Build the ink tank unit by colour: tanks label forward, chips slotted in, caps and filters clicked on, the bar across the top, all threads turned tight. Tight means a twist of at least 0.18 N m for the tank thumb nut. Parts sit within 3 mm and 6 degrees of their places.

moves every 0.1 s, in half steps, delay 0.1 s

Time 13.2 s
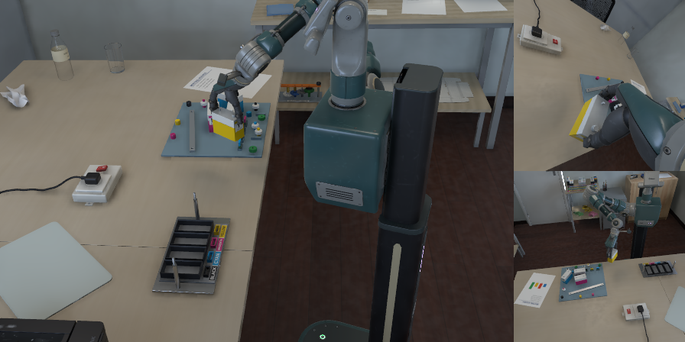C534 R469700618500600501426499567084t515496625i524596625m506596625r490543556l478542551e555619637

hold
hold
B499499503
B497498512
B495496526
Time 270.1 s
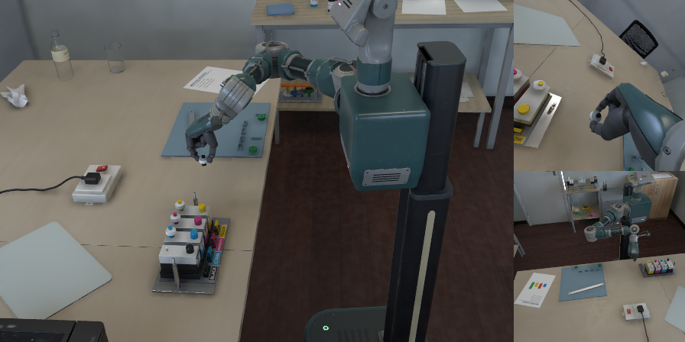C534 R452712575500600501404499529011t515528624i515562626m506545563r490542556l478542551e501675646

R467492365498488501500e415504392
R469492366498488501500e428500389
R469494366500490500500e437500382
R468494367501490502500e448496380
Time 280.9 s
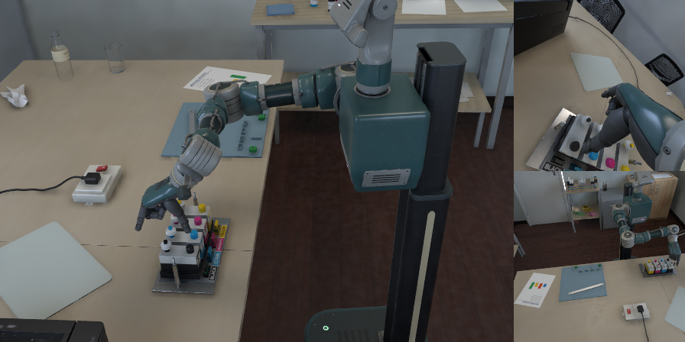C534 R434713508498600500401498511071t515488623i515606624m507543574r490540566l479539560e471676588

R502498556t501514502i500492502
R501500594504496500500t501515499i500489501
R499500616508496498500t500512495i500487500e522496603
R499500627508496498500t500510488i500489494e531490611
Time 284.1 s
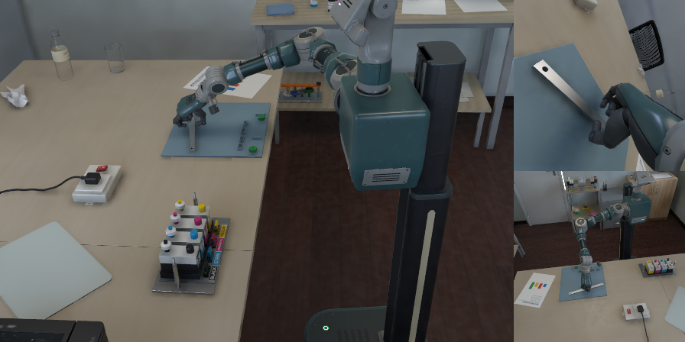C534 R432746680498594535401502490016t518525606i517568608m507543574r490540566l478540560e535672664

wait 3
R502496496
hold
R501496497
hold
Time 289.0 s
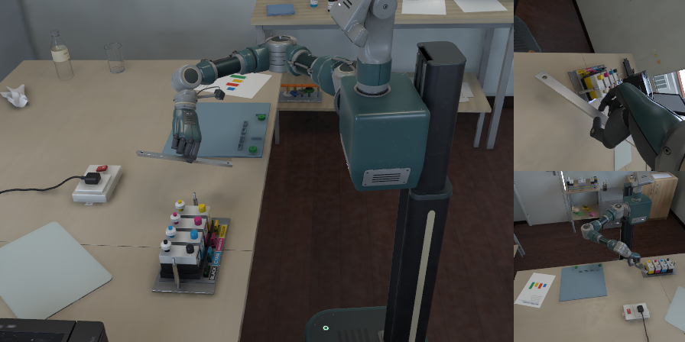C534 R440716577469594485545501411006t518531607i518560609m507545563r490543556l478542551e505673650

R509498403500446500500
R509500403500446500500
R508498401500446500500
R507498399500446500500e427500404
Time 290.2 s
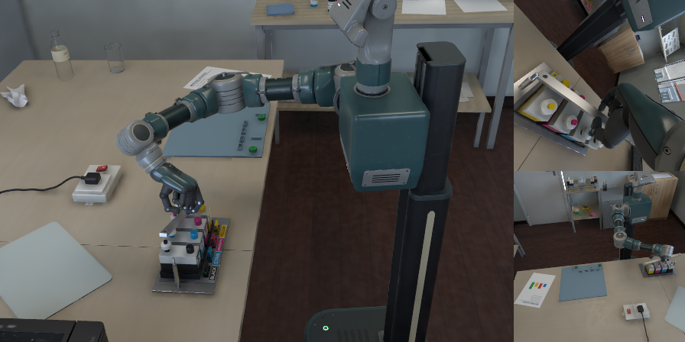C534 R444719524496594467599500489005t518532607i518560609m507545563r490543556l478542551e473676601

R502506499500500500500
hold
hold
hold
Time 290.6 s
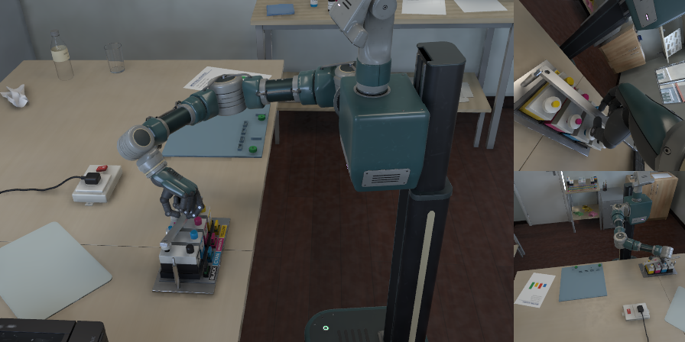C534 R444722525496594467599501489005t518532607i518560609m507545563r490543556l478542551e473677601

hold
R504500500
hold
Rt498508495i502490494
R502500499
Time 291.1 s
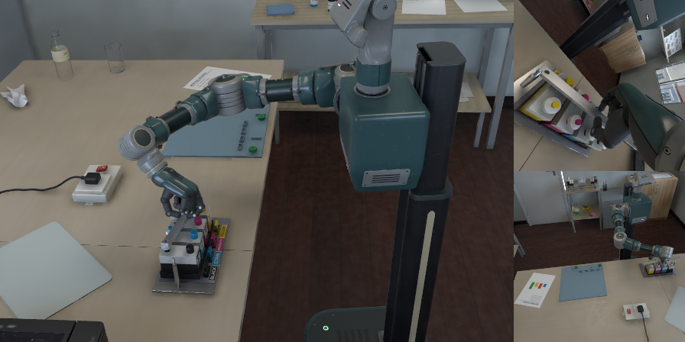C534 R444722525496594467599501489005t518532607i518560609m507545563r490543556l478542551e473677601

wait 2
R502500499
R503506498497502499500
R503510498494504501500
R503510498494504501500
R503510501494504501500
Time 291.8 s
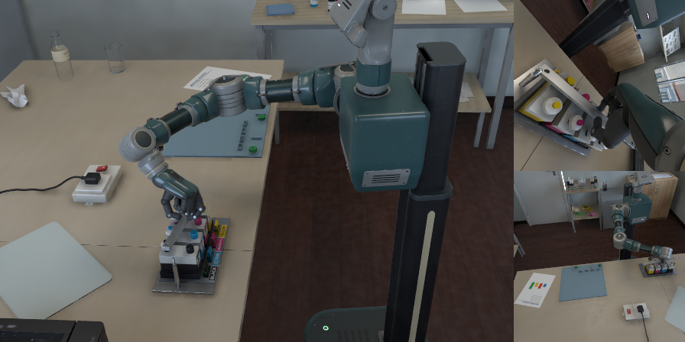C534 R444724525495593464599501487005t517532607i518560609m507545563r490543556l478542551e474679603

R503510498496504500500
R503506498
R503500498498500501500
hold
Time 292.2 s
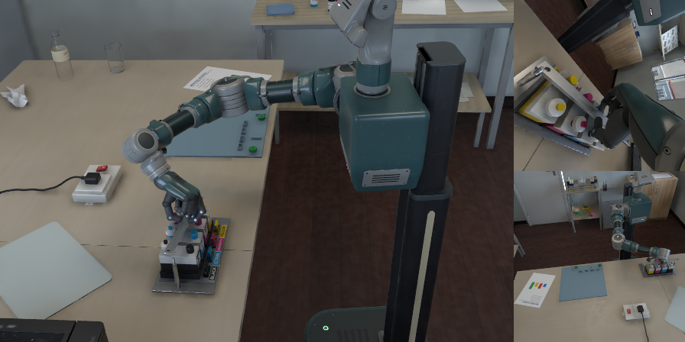C534 R445726525494592462599500485005t517532607i518561609m507545563r490543556l478542551e475680604

R502498499
hold
R501494497
R502490499
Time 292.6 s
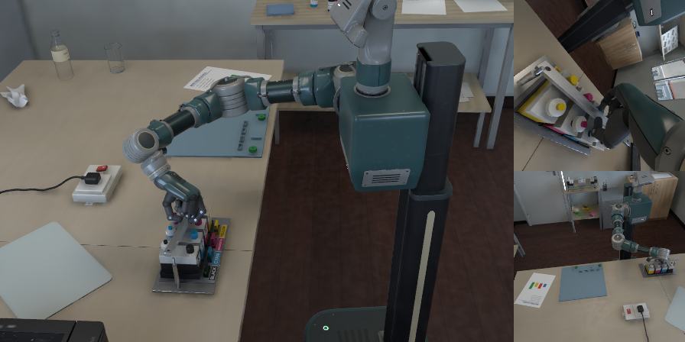C534 R445725525494592462599500485005t517532607i518561609m507545563r490543556l478542551e475680604

R502486499
R502486499
R502486499
R503488498
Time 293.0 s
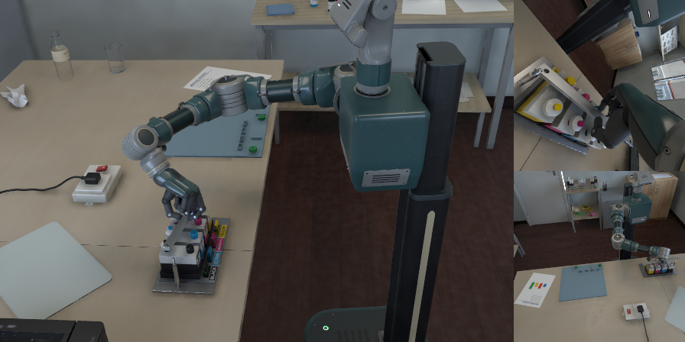C534 R444723525494592462599500485005t517532607i518561609m507545563r490543556l478542551e474679604

R503488498
R502486499
R502486499
R502488499
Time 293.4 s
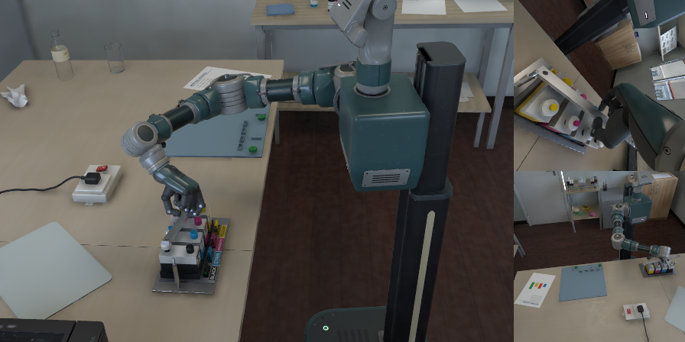C534 R444720525494592462599500485005t517532607i518561609m507545563r490543556l478542551e474678604

R502496499504498500500
R502504499509496500500
R502510499511496499500
R500510500511496499500
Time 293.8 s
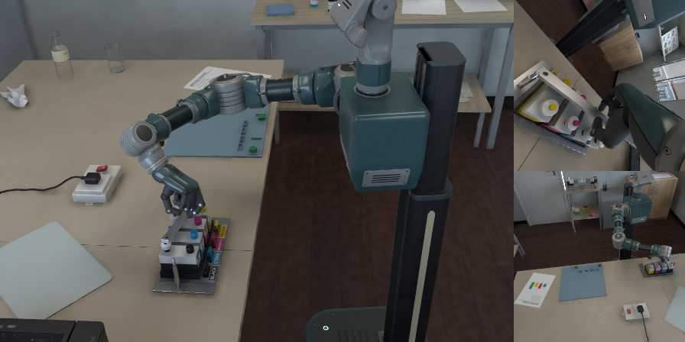C534 R445721525495594466599500487005t517532607i518561609m507545563r490543556l478542551e474677602

R498510501509496500500
R500508500510496501500
R503510501512496500500e494488481
R501510502511496499500
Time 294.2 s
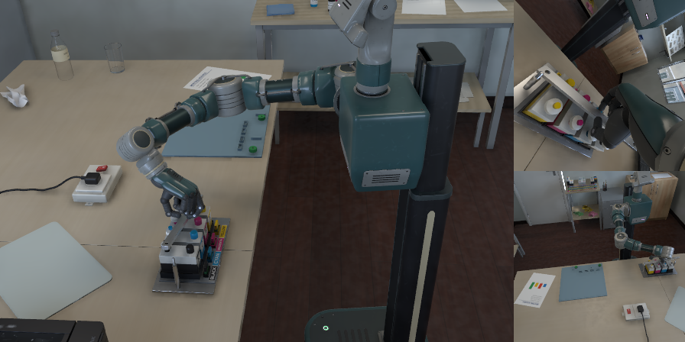C534 R444723526496596473599501489005t518532607i518560609m507545563r490543556l478542551e473676599

R500508500506496499500
R502506499
R502506499
R502508499t498507496i502489494
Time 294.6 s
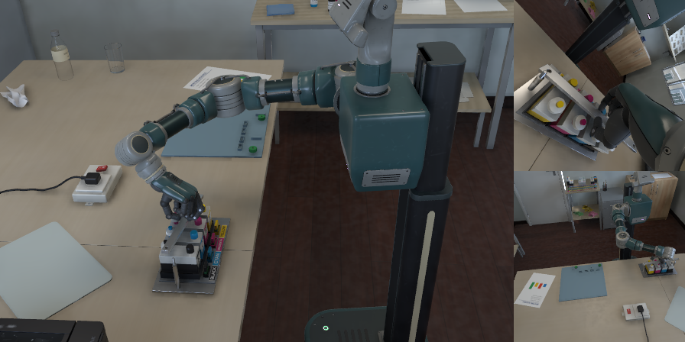C534 R444725526498597475600500491005t518532607i518560609m507545563r490543556l478542551e472676597

hold
R503502498
hold
hold
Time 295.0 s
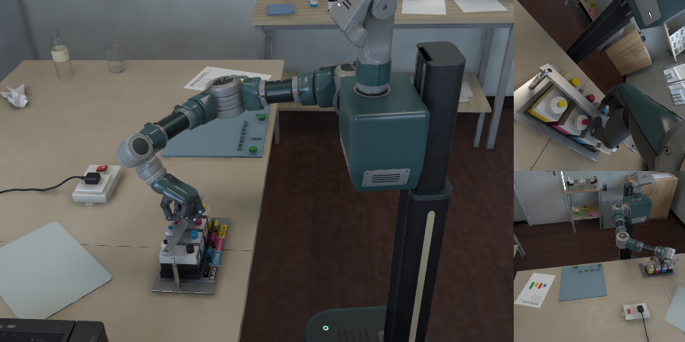C534 R444726526498597476600500491005t518532607i518560609m507545563r490543556l478542551e472676597

hold
R502494499
R502490499
R502486499
R502486499
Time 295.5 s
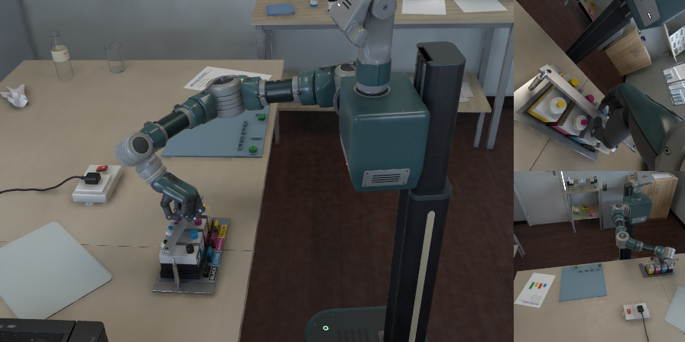C534 R444724526498597475600500491005t518532607i518560609m507545563r490543556l478542551e472676597

R502486499
R503486498
R502486496
R501488497
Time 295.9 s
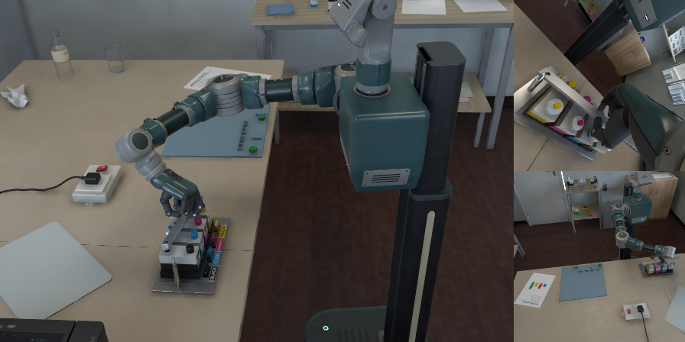C534 R444722526498597475600500491005t517532607i518560609m507545563r490543556l478542551e472675597

R502488499
R502486499
R502490499503498501500
R501500497507496500500
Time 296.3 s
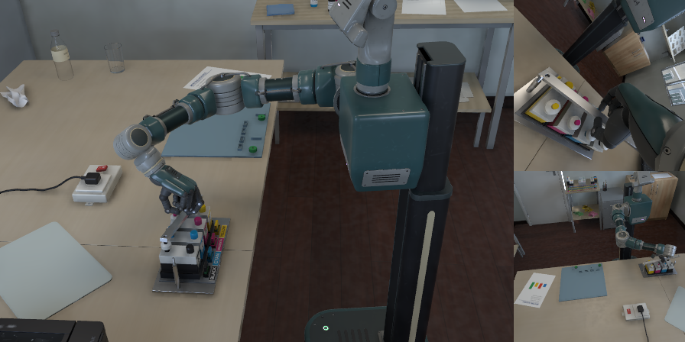C534 R444720526497597475600500491005t517532607i518560609m507545563r490543556l478542551e472674597

R502508496509494500500
R502510496510492501500
R503510498512492500500
R502510499512492500500
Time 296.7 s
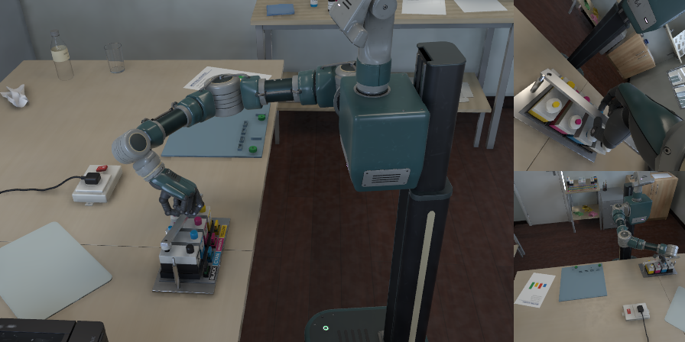C534 R444722526499599483600501496006t518532607i518561609m507545563r490543556l478542551e471673593

R501512497509492500500
R501510497509494500500
R503508498
R502506499
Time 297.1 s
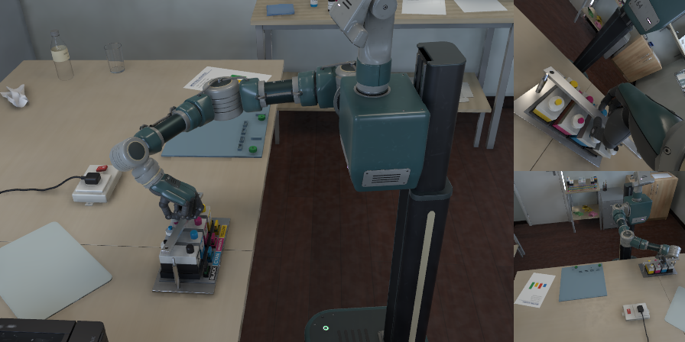C534 R444724526500599489600500499006t518532607i518561609m507545563r490543556l478542551e471674589

R503506501
R502506499i503488493
hold
hold
